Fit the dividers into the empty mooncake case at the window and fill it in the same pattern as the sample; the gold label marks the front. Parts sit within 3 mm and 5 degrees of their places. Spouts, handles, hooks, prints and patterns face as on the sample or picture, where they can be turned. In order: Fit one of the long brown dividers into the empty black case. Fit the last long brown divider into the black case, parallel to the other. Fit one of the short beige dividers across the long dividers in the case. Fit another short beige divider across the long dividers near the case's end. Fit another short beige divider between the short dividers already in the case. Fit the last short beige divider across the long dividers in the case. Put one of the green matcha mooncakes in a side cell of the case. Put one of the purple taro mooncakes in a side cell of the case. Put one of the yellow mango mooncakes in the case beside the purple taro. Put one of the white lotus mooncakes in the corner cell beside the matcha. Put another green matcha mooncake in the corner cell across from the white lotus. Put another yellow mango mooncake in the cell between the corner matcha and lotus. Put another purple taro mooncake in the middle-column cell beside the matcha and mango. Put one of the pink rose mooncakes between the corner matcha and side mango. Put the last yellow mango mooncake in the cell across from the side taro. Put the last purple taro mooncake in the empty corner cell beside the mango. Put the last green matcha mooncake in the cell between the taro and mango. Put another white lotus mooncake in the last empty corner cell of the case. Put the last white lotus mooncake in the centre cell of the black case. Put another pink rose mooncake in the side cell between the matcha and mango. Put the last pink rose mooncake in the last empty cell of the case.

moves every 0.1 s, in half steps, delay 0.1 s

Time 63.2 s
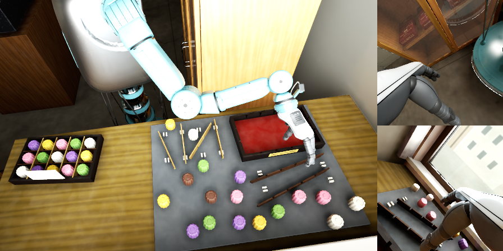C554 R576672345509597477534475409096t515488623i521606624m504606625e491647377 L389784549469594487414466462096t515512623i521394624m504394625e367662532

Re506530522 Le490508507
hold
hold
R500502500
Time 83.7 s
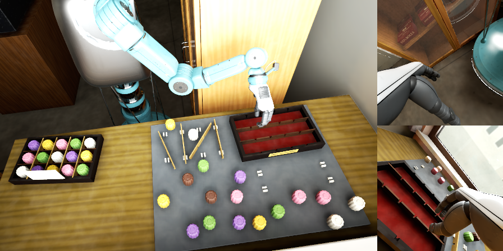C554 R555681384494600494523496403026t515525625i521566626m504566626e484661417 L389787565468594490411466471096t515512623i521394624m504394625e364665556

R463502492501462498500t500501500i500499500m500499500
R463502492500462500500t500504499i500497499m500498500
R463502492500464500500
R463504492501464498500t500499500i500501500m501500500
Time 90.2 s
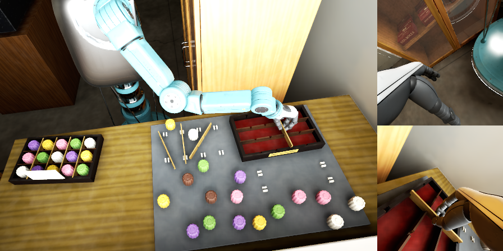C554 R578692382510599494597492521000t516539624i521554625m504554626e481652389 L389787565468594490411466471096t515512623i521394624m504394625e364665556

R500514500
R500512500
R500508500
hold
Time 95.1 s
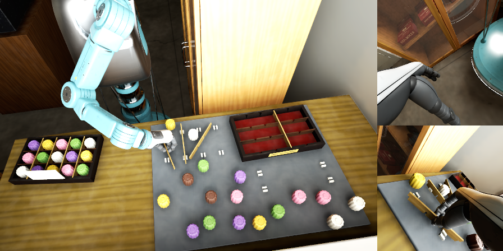C554 R468698365505600502592494540001t515538625i521554626m504554626e392655399 L389787565468594490411466471096t515512623i521394624m504394625e364665556

R500492500
R500478500t500506498m500497499
R502456501e498492489
R509440502e500490483
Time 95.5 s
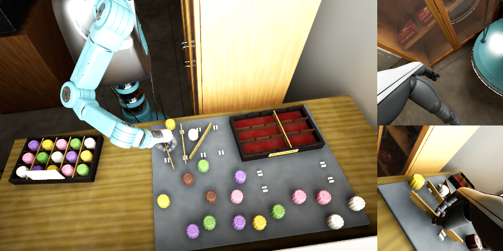C554 R468694365505600502592494540000t515539624i521555625m504554626e391654398 L389787565468594490411466471096t515512623i521394624m504394625e364665556

R544446505500504500500
R582460512500508500500
R605478514500510500500
R609490515500510500500
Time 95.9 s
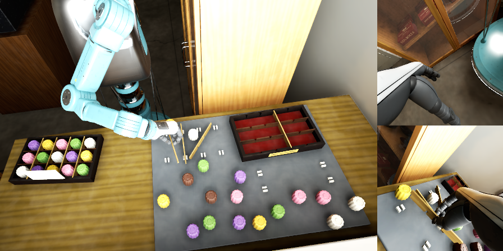C554 R479684367505600502593495536000t515539624i521555625m504554626e399655389 L389787565468594490411466471096t515512623i521394624m504394625e364665556

R609496515500508500500
R608500517500508500500e586522470
R609500515498510499500
R611500516498510499500
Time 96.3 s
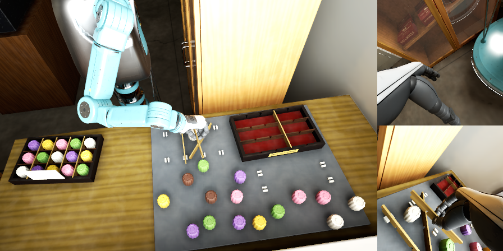C554 R500684370504600502595495531000t515539624i521555625m504554626e413658383 L389787565468594490411466471096t515512623i521394624m504394625e364665556

R608500517501510498500
R608500517501510498500
R608500517498510499500
R608500517498510499500
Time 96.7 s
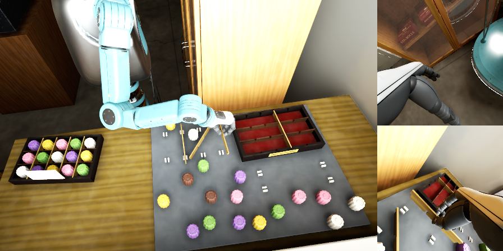C554 R526684374505600501597495523000t515539624i521555625m504554626e438659378 L389787565467594490411466471096t515512623i521394624m504394625e364665556

R599504515501508498500
R589510512501508498500e579498512
R567516511498506499500
R544518508498504499500
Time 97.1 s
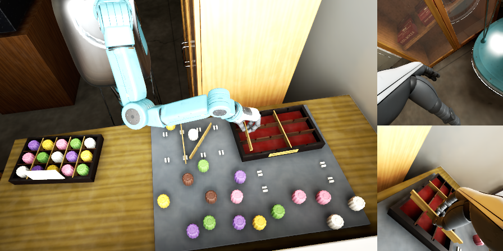C554 R547685377505600501599495516000t515539624i521555625m504554626e454658379 L389787565467594490411466471096t515512623i521394624m504394625e364665556

R520514503
hold
R500502503501500498500
hold
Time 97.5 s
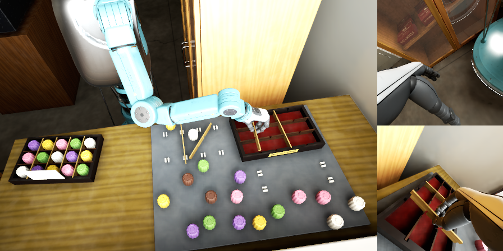C554 R551687377505600500599495515000t515539624i521555625m504554626e456658380 L389787565468594490411466471096t515512623i521394624m504394625e364665556

R500500500500498500500
R498504499495490496500
R497508500491484496500
R497514500492488497500
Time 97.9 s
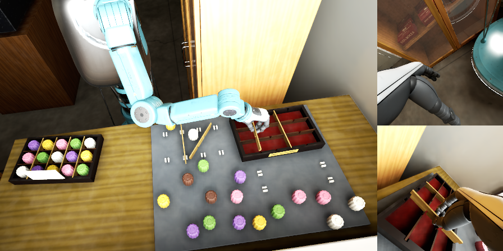C554 R551688377507600499598494520000t515539624i521555625m504554626e455658379 L389787565468594490411466471096t515512623i521394624m504394625e364665556

R497518500494496498500
R500518500
R500516500
R500510503
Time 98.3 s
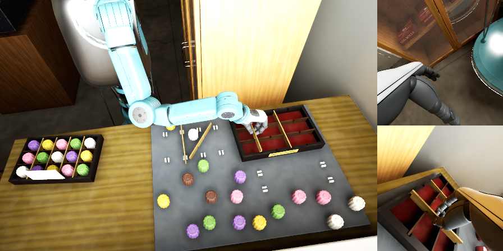C554 R550691377508600495597493523000t515539624i521555625m504554626e454659380 L389787565468594490411466471096t515512623i521394624m504394625e364665556

R499506504
R500508503504500501500
R500514500506500502500
R500514500504500501500
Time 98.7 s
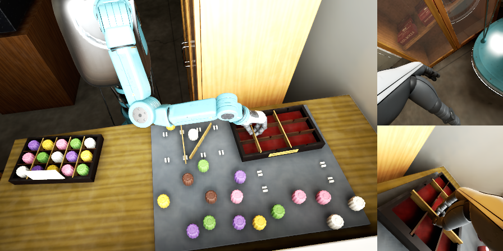C554 R550693378508600497597493523000t515539624i521555625m504554626e454659380 L389787565468594490411466471096t515512623i521394624m504394625e364665556

R500510500
R500506500
hold
R500502500
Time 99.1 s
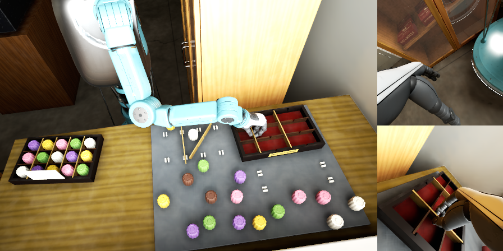C554 R550695378508600498597493523000t515539624i521555625m504554626e454660381 L389787565468594490411466471096t515512623i521394624m504394625e364665556

hold
Rt501504499
R500500500t500501500i500499500m500499500
Rt500499500i500501500m500501500
R500500500t500499500i500502500m500502500
Rt500498500i500502500m500502500
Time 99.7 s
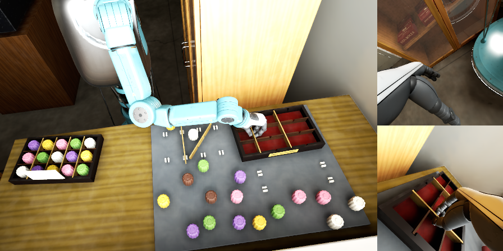C554 R550695378507600498597493523002t515538625i521555625m504554626e454660381 L389787565468594490411466471096t515512623i521394624m504394625e364665556

Rt500498500i500503500m500503500
R500496500t500495500i500505500m500507500
R500484500t500492500i500508500m500509500
R497470498i500506500
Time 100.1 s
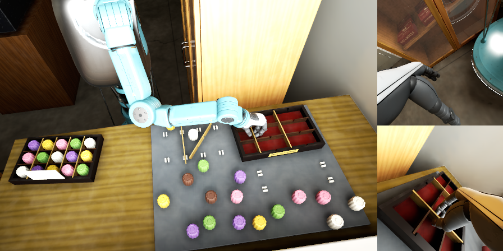C554 R550694378507600498597493523011t515534625i521560625m504560626e454659380 L389787565468594490411466471096t515512623i521394624m504394625e364665556

R479460494502510501500
R458458489502520501500m500501499
R432468484502528501500
R416480479502532501500
